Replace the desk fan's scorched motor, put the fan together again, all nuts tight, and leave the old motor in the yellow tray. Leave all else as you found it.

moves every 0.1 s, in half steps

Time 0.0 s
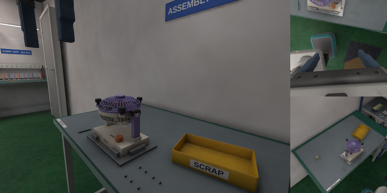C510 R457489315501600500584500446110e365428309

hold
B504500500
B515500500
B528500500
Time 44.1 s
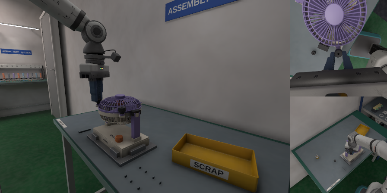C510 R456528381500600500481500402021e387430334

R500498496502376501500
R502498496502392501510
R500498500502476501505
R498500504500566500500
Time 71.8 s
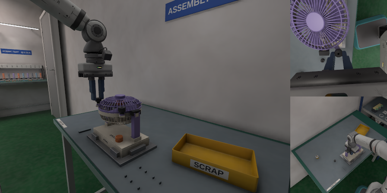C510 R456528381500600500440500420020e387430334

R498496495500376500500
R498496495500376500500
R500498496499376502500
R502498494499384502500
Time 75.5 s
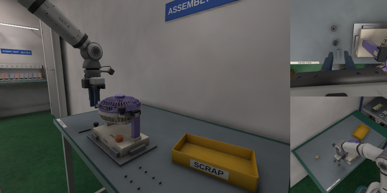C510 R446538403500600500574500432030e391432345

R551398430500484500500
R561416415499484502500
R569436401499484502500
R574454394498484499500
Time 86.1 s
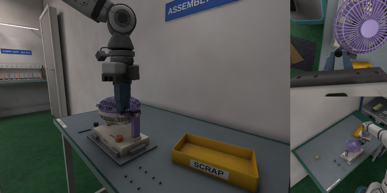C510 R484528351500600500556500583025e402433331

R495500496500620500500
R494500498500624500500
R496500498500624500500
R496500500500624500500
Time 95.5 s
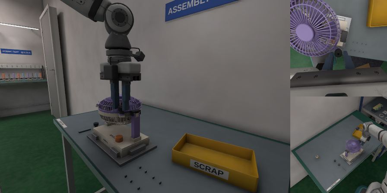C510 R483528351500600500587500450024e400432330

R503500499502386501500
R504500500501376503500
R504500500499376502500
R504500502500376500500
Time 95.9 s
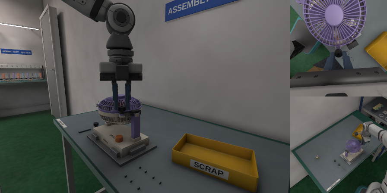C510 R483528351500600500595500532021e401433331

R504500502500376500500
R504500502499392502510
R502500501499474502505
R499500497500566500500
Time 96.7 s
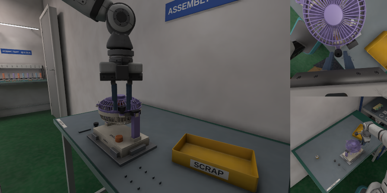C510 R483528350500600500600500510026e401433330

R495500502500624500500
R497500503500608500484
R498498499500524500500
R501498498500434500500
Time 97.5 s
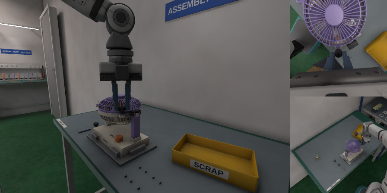C510 R483528351500600500595500532021e401433330

R506498502500376500500
R504498502500392500510
R502498501500474500505
R499500497500566500500
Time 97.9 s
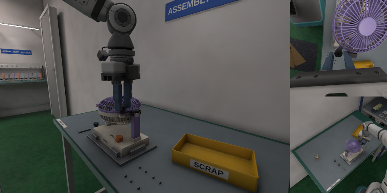C510 R484528351500600500558500581027e402433331

R495500496500614500500
R494500498500624500500
R494500500500624500500
R494500500500624500500
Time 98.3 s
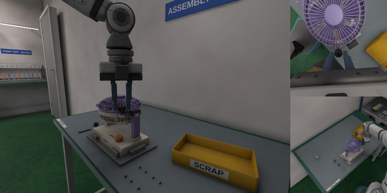C510 R483528350500600500600500510026e401433330

R496500500498624499500
R496500500498608499484
R499500502500526500500
R503498499502434501500
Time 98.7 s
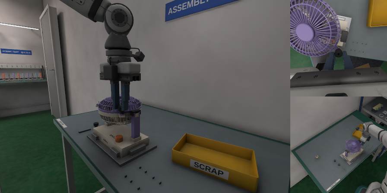C510 R482528350500600500586500450022e400432330

R504498500501386503500
R504498500500376500500
R504498502502376501500
R504498502501376503500
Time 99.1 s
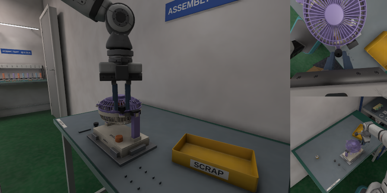C510 R483528350500600500595500532021e401433330

R505498504499376502500
R503498503500392500510
R500500500500474500505
R497500497500566500500
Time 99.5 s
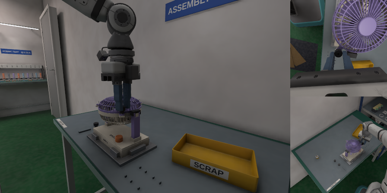C510 R484528351501600500558500581026e402433331

R497500497500614500500
R496498498500624500500
R494500500500624500500
R494500500500624500500
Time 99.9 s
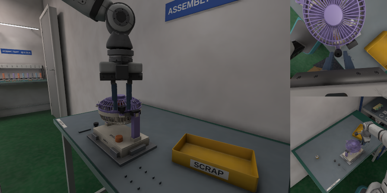C510 R483528350500600500600500510026e401433330

R494500500500624500500
R495500502500608500484
R499500502500524500500
R504498500500434500500
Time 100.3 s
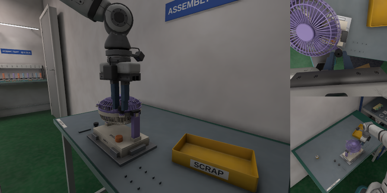C510 R482528351500600500587500450021e400432330

R504498500499386502500
R506498500500376500500
R506500500502374501500
R506500502502376501500
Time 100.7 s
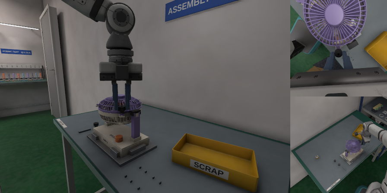C510 R484528350500600500595500533021e401433331

R505498504500376500500
R503498503500392500510
R500500500500474500505
R499500497500566500500
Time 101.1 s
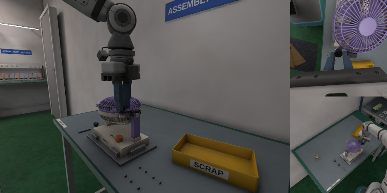C510 R484528351500600500558500582026e402433331

R497498497500614500500
R494498498500624500500
R494500500500626500500
R494500500500626500500
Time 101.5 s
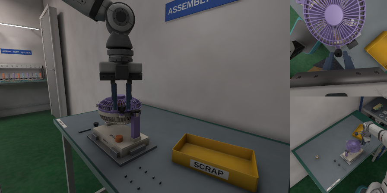C510 R483528350500600500600500509026e401433330

R496500500500624500500
R496500500500608500484
R497500501500524500500
R503500499500434500500
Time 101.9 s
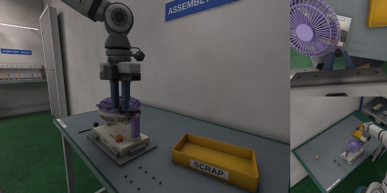C510 R482528351500600500586500450023e400432330

R505498498500386500500
R506498500500376500500
R506500500500374500500
R506500502500374500500
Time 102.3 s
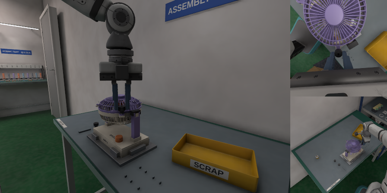C510 R483528350500600500595500532021e401433330

R505498504500376500500
R503498503500384500500
R501500503500426500500
R502500501500472500500
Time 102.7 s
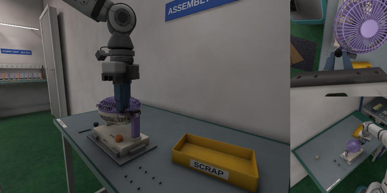C510 R484528351500600500546500589021e402433331

hold
hold
R499500497500550500510
R497500497500600500505
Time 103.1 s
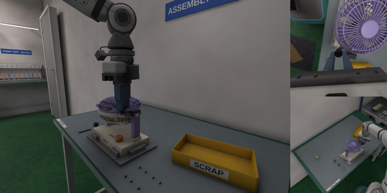C510 R484528351500600500555500583021e402433331

R497498497500622500500
R496498498500624500500
R494500500500624500500
R494500500499624502500
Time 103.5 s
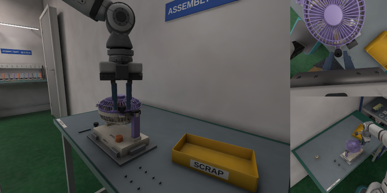C510 R483528350500600500600500509026e401433330

R494500500499624502500
R496500500498608499485
R497500501498524499500
R503500499500434500500
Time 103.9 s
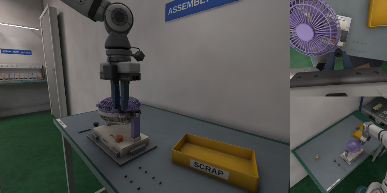C510 R482528350500600500587500450020e400432330

R504500500502386501500
R506500500502376501500
R506500502500374500500
R506500502500376500500
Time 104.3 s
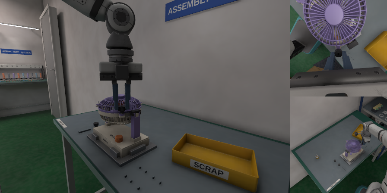C510 R484528350500600500595500532019e401433330

R505500504502376501500
R503500503502392501510
R499500502500474500507
R498500499500566500500
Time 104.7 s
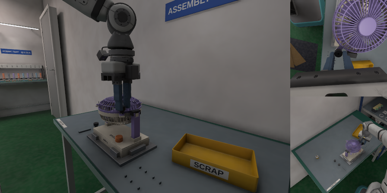C510 R484528351500600500558500581027e401433331

R497498497500614500500
R495498496500624500500
R494500498500624500500
R494500500500624500500
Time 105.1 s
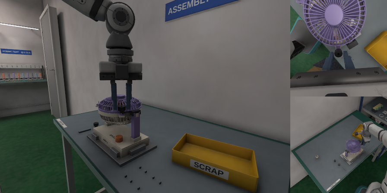C510 R483528350500600500600500510026e401433330

R496500500500626500500
R495500502500608500484
R499500502500524500500
R503500499500434500500
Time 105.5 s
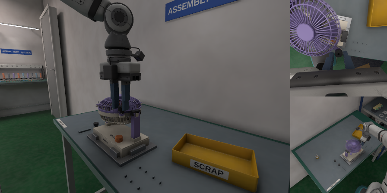C510 R482528351500600500587500450022e400432330

R505498498500386500500
R504500500500376500500
R506500500500376500500
R506500502500376500500
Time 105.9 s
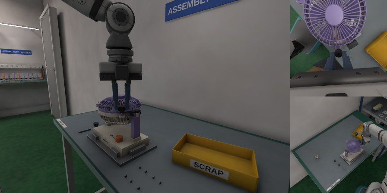C510 R483528351500600500595500532020e401433330

R506500502500376500500
R503500503500392500510
R502500501500474500506
R499500497500566500500
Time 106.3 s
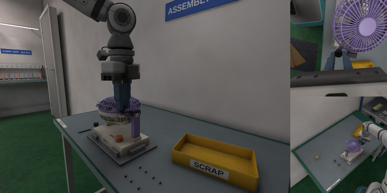C510 R484528351500600500558500581024e402433331

R497500497500614500500
R494498498500624500500
R494498498500624500500
R494500500500624500500
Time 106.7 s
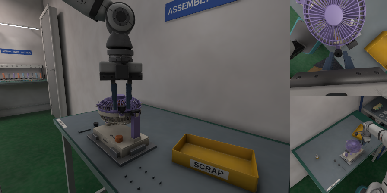C510 R483527350500600500600500510026e401433330

R496500500500624500500
R495500502500608500484
R497498501500526500500
R503498499499434502500
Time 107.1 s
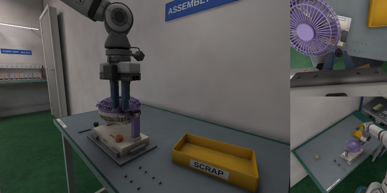C510 R482528351500600500586500450023e400432330

R507498499499386502500
R506498500500376500500
R506498500502376501500
R506498502502376501500
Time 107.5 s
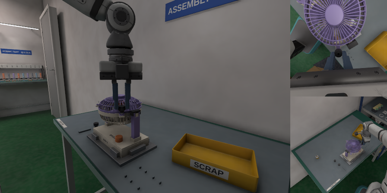C510 R483527350500600500595500532020e401433330

R506498502500376500500
R503496503501384498500
R503498503500424500500
R500500500500470500500
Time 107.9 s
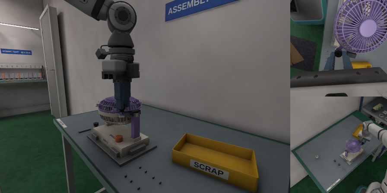C510 R484527351500600500546500589020e402433331

R500500500
hold
R500496500
R500478500500504500500
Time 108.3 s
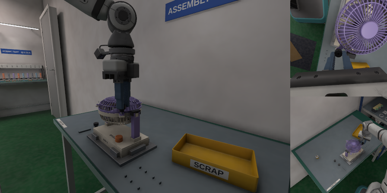C510 R484527351500600500544500590020e401433331

R505458498500510500500
R524460484500534500500
R548476468500562500500
R566504456500584500500
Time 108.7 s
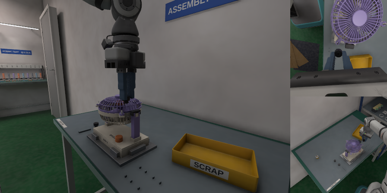C510 R489519348500600500565500576020e403433330

R573526450500596500500
R567554454500600500500
R557572463498600499500
R539588473498600499500
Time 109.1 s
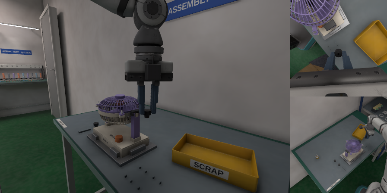C510 R503529339499600500599501516020e417439328

R527594481499602497500
R516600487499602497500
R510598491498598499500
R506592496500580500500
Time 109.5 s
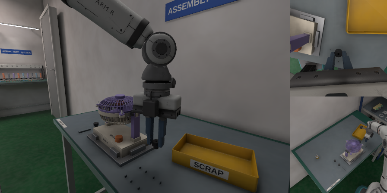C510 R507550336500600500584500446020e427446328

R501580498500556500500
R500554500500530500500
R500532500
R500514500
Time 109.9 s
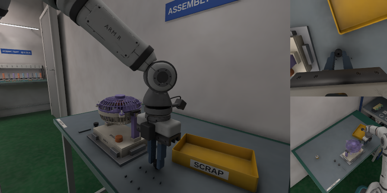C510 R508562335500600500567500426020e433450329

hold
R500502500500500500500
hold
R500500500
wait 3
R500500500500500500510
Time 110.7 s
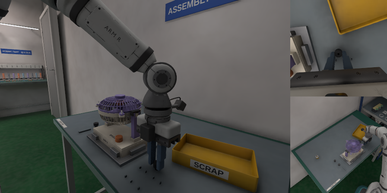C510 R508562335500600500567500426020e433450329

R500500500500500500506
hold
hold
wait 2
R500474500
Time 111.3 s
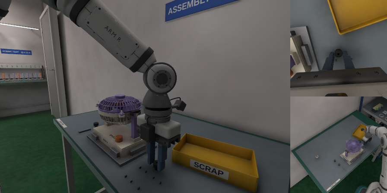C510 R508562335500600500567500426026e433450329

R499442502
R496408505
R491388511500500500522
R484376524
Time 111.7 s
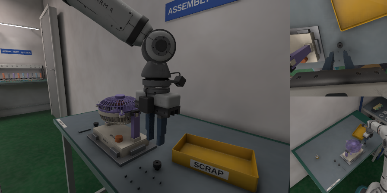C510 R506542337500600500567500426026e425444328

R475378535
R461390551
R448404567
R438424582
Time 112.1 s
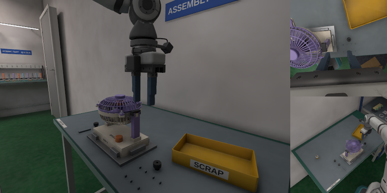C510 R497520349500600500567500426048e412437331

R431444593
R427468597
R426484595
R440502577
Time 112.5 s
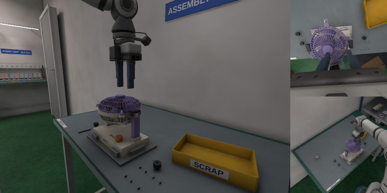C510 R482514369500600500567500426048e400433335

R459512552
R480512526
R494504510
hold
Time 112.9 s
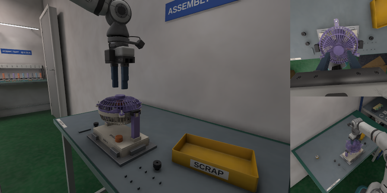C510 R478516374500600500567500426048e398432336

R501502498500500500500
R501502498
R500512500
R500526500
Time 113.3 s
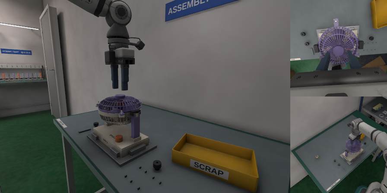C510 R478517374500600500567500426048e398432336

R502532501
R502530501
R500522500
R500512500500500500481
